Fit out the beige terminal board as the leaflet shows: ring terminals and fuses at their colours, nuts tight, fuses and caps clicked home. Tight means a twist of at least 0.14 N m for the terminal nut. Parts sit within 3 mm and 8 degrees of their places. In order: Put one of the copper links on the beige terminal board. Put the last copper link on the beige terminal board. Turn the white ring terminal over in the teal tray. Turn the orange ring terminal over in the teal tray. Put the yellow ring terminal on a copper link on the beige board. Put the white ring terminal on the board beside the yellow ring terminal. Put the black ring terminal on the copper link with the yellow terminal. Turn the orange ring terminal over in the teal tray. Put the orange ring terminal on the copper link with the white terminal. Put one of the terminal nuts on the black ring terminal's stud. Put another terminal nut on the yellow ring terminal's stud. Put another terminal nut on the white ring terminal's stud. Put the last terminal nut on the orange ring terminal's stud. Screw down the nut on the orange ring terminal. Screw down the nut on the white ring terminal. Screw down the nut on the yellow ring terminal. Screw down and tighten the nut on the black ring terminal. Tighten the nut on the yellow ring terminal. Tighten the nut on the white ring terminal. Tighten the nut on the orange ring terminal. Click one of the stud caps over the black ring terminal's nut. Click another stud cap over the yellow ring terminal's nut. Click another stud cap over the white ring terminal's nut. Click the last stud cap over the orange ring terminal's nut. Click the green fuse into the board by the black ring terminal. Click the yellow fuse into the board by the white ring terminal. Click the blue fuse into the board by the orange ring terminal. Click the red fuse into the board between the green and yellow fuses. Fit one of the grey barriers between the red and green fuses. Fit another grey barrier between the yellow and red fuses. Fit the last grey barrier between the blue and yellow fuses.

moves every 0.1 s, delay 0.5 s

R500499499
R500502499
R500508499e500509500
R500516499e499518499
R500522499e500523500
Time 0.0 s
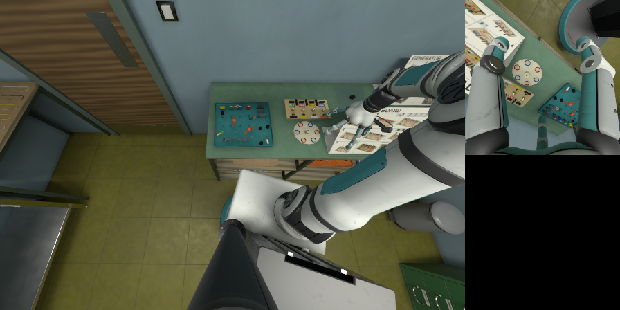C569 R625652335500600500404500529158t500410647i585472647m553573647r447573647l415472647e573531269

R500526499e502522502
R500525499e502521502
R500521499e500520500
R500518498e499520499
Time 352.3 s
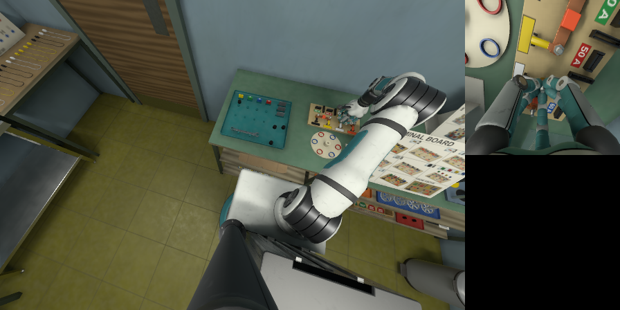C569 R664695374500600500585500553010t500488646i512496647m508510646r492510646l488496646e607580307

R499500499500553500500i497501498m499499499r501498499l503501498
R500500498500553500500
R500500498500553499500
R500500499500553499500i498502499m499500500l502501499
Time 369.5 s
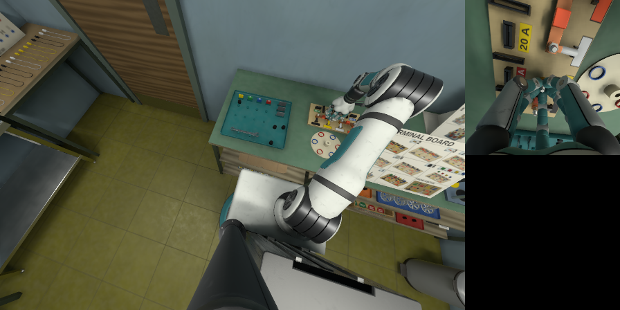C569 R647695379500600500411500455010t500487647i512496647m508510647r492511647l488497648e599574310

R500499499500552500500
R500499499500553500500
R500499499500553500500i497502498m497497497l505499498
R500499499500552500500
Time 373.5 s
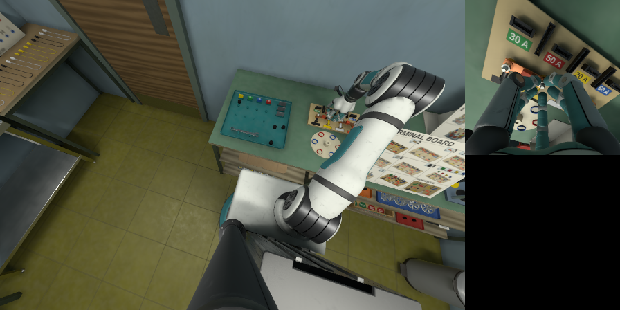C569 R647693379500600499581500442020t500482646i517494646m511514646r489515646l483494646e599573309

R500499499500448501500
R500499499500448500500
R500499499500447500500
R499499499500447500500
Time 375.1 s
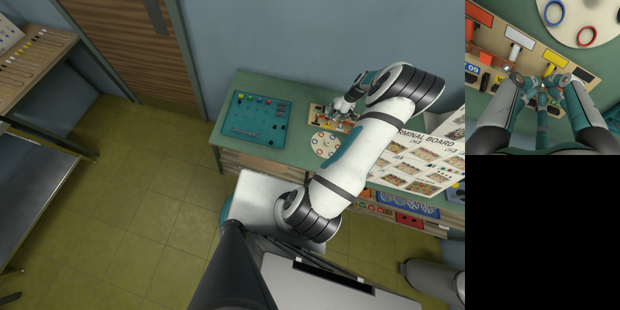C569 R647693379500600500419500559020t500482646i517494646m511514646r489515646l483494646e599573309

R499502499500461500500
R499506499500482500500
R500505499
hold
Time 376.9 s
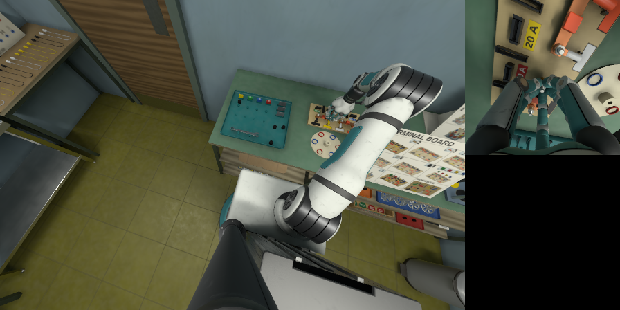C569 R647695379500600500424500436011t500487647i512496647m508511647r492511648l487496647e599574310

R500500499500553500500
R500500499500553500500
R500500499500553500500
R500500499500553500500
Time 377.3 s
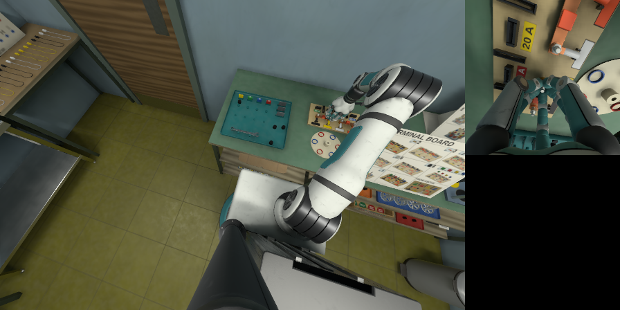C569 R647695379500600500415500447009t500488647i512496647m508510646r493511647l488496646e599574310

R500500499500553500500t500503498i498502499r501496498l503500499
R500500499500553499500
R500500499500553500500
R500500499500553500500
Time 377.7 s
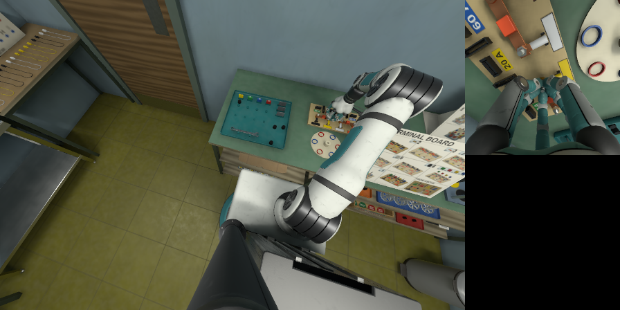C569 R647695379500600500402500521009t500488647i512496647m508510646r493511647l488497646e599574310

R500500499500553500500
R500500499500553500500
R500500499500553500500
R500500499500553500500
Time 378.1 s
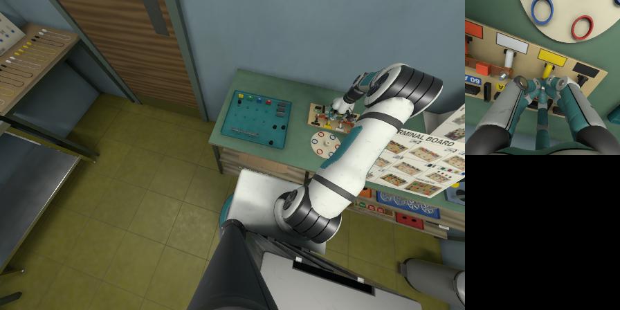C569 R647695379500600500446500584009t500488646i512496647m508510647r493510647l488497646e599574310

R500500499500553500500i497501499m496498499r502498499
R500500499500553500500
R500500499500552500500
R500500499500552500500
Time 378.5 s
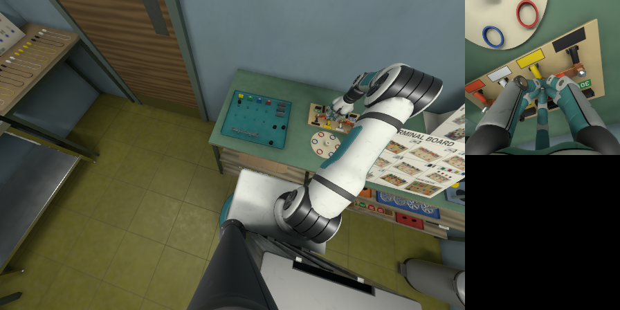C569 R647695379500600500521500598009t500488646i512496647m508510647r493510647l489496646e599574310

R500500499500553500500
R500500499500553500500
R500500498500553500500
R500500498500553500500
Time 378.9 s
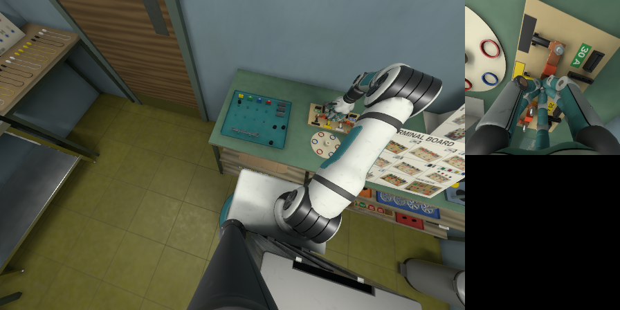C569 R647695379500600500584500554009t500488646i512496647m508510647r493510647l489496646e599574310

R500500499500552500500
R500501499500552500500
R500501498500553500500
R500500498500553500500
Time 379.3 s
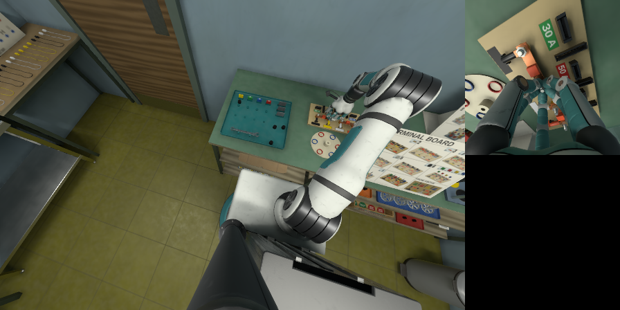C569 R647695379500600500598500479009t500488646i512496647m507510647r493510647l489496646e599574310

R500500499500553500500
R500500499500552500500m498498498r502497498l503501499
R500500499500546500500l502501499
R500500499500527500500
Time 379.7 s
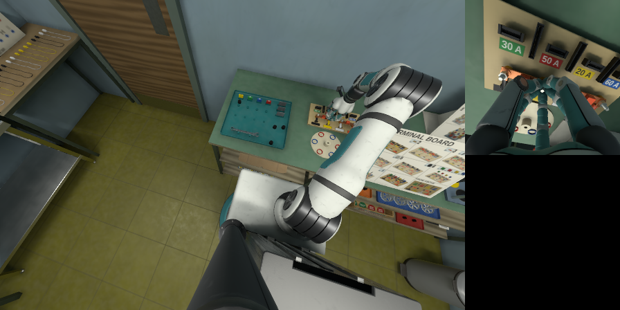C569 R647695379499600500555500416008t500489646i512496647m507510647r493510647l489496646e599574310

Ri497501498
hold
Rm499498499l502500499
Rt500501500i498500499r500498499
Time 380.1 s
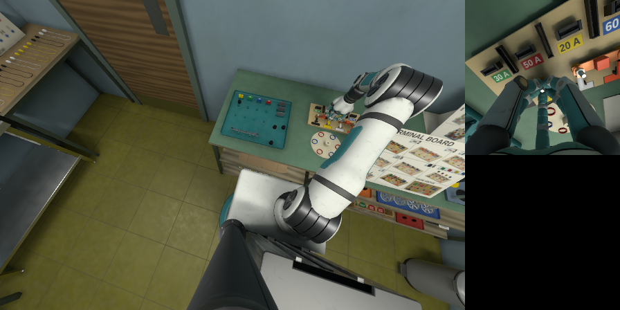C569 R647695379499600500481500402008t500489646i512496647m507510647r493510647l489497646e599574310

R500496498t500501500i499500500m500499500r500499500l501500500
R500494498500493500500t500499500i501500500m500501500r500501500l499500500
R500495499500474499500t500498500i502499500m501502500r499502500l498499500
R500497499500456499500t500494500i505498500m503504500r497504500l495498500
R499499499500448500500m503504500r497504500l495498500
R499499499500447500500
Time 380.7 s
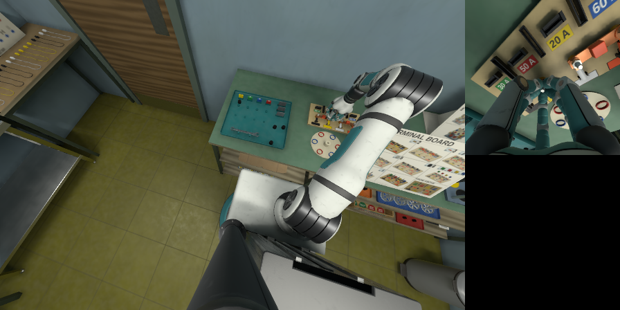C569 R647695379499600500466500406007t500489646i512496647m506510646r494510646l489497646e599574310

R500499500500447500500
R500499500500447500500t500499500
R500499499500447500500r499500500
R500499499500447500500
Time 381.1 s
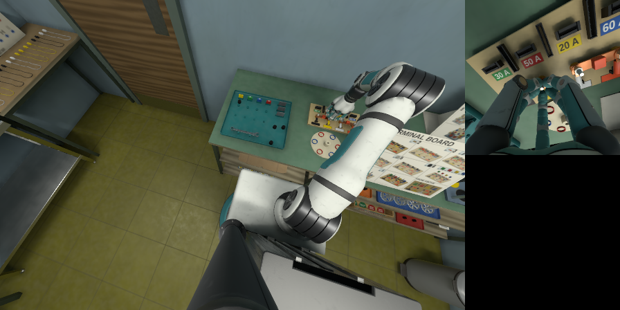C569 R647693379500600500501500400012t500486646i514495647m508511646r492511646l487496646e599573309

R500499499500447500500
R499499499500447500500
R499499499500447500500
R500499499500447500500
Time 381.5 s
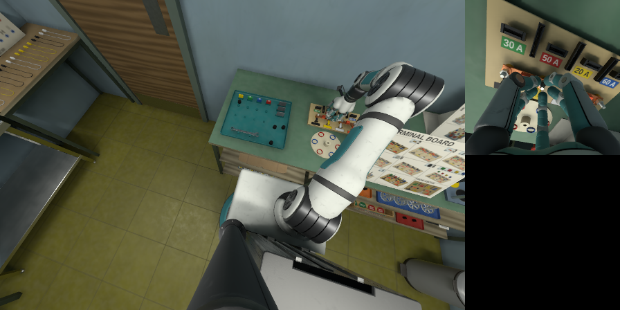C569 R647693379500600500572500430019t500482646i517494647m510514647r490515646l483495646e599573309

R500499499500447500500
R500499499500447500500
R500499499500447500500
R500499499500447500500
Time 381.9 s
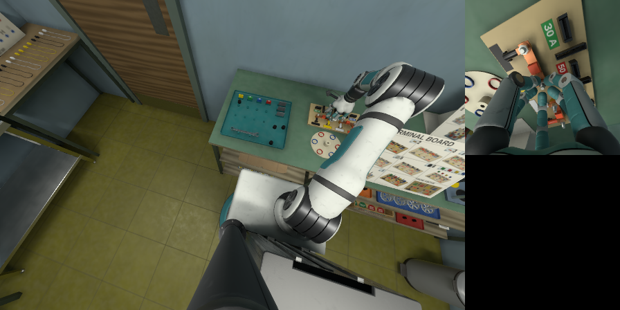C569 R647693379500600500600500502020t500482646i517494647m510515647r489514646l483495646e599573309

R500499499500447500500
R500499499500447500500
R499499499500448500500
R499499499500448500500
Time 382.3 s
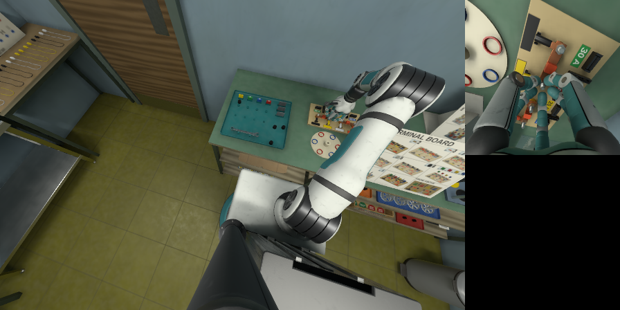C569 R647693379500600500569500572020t500482646i517494647m510515647r489514646l483495646e599573309

R500499499500447500500
R500499499500447500500
R500499499500447500500
R500499500500447500500
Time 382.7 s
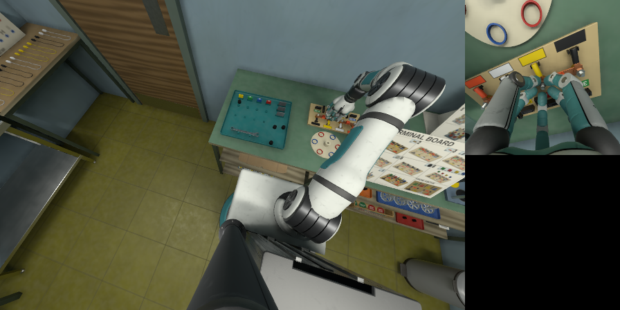C569 R647693379500600500497500600020t500482646i517494647m510515647r489514646l483495646e599573309

R500499499500447500500
R499499499501447500500
R499499499501449500500
R500503499500467499500
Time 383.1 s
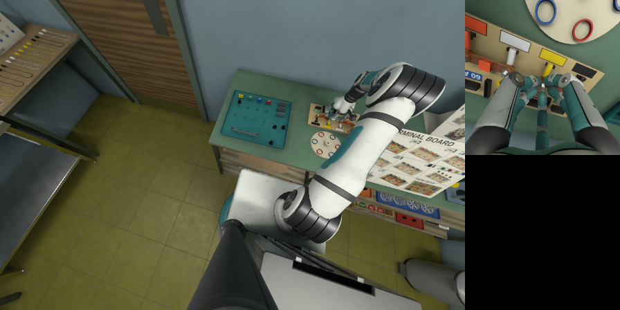C569 R647693379500600500427500569020t500482646i517494647m510515647r489514646l483495646e599573309

R500506499500487499500
R500505499500498500500
hold
hold
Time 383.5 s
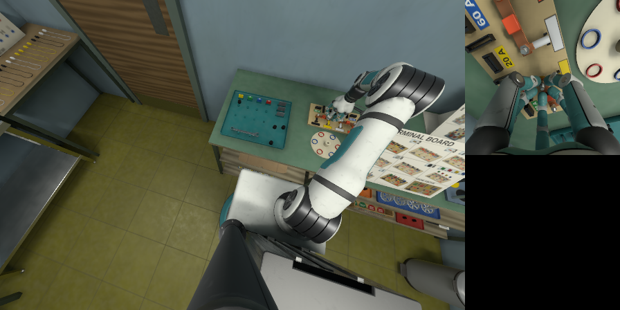C569 R647693379499600500400499496020t500482646i517494647m510515647r489514646l483495646e599573309

hold
Rr499502501
hold
hold
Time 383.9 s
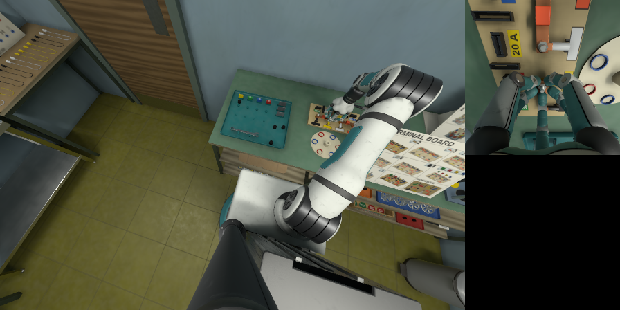C569 R647695379500600500406500467019t500482646i517494647m510515647r490514646l483495646e599574310

hold
Rt500503500i496501499m498497500r501499500l502501500
Rt500505500i494502499m497496500r502497500l504501500
Rm497496500
R500500500t500505500i495502500m500499500r503497500l505501500
Rt500503500i496502500m501500499r503497500l505502500
Rt500499500i499500500r503496500l500500499
Rt500502499i497501498m497496498r501498499l503501498
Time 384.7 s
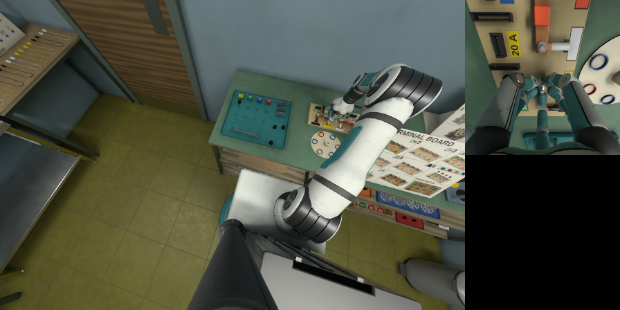C569 R647695379500600500405500467017t500483646i515495647m509514647r490514646l484495646e599574310

Rt500503499i495501498r501497498l503500498
R500501499500510500500t500504499i495501498
R500500499500530500500
R499500499500546500500
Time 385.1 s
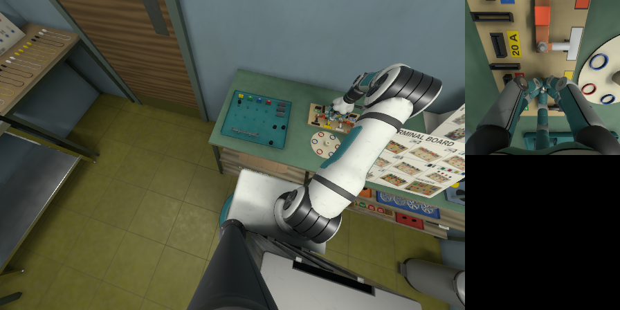C569 R647695379500600500405500467012t500487647i512497648m509512647r493511647l487496647e599574310

R499501499500553500500t500502498r501497498
R500501499500554500500
R500501499500554500500
R500501499500554500500
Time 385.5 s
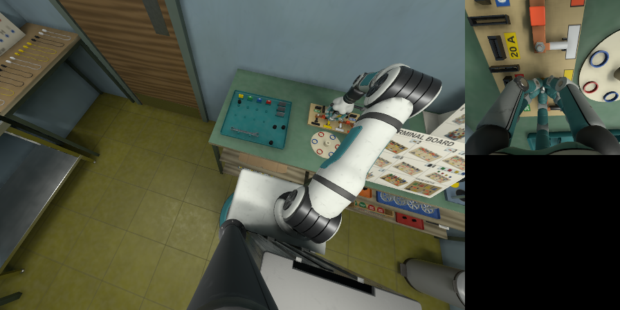C569 R647695379500600500402500478010t500488647i512497647m508511646r493511647l487496646e599574310

R500501499500554500500
R500501499500553500500
R500501499500553500500
R500501499500554500500
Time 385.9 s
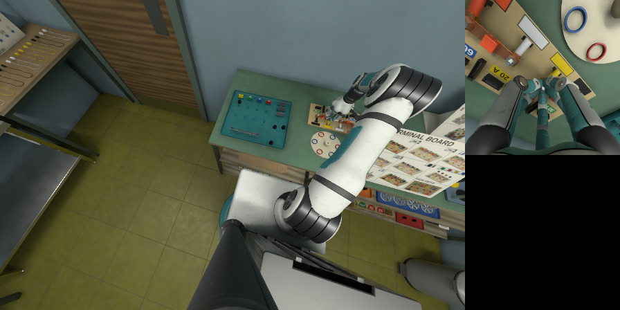C569 R647695379500600500415500552010t500488646i511496647m508510646r493511646l488496646e599574310

R500501499500554500500
R500500499500554499500
R501500499500553499500i496503497m498498499r500497499l502499499
R501500499500553500500
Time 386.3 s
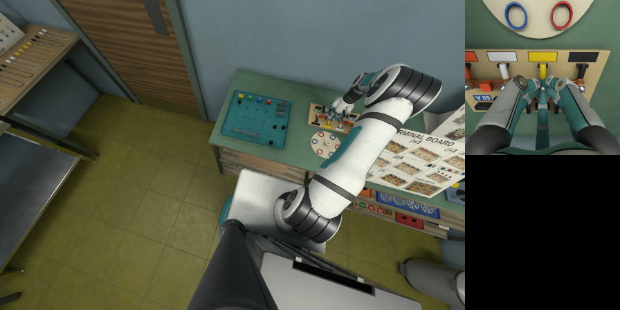C569 R647695379500600500477500597010t500488646i511496647m508510646r493511646l488496646e599574310

R501500499501554500500
R501500499501554500500
R500500499500554500500
R500501498500554500500
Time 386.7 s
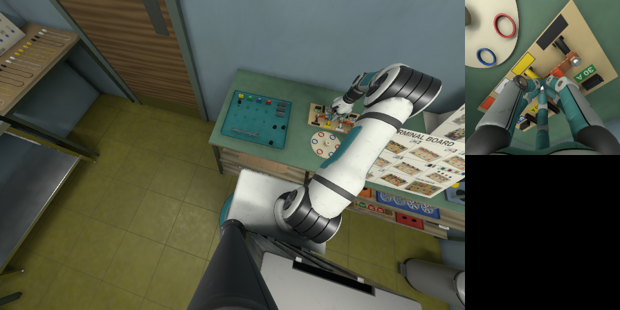C569 R647695379501600499553500585009t500488646i511496647m508510646r493511646l488496646e599574310

R500501498500553500500m499498499l503501499
R501501498500553500500
R501501498500554500500
R500501498500554500500m499499499
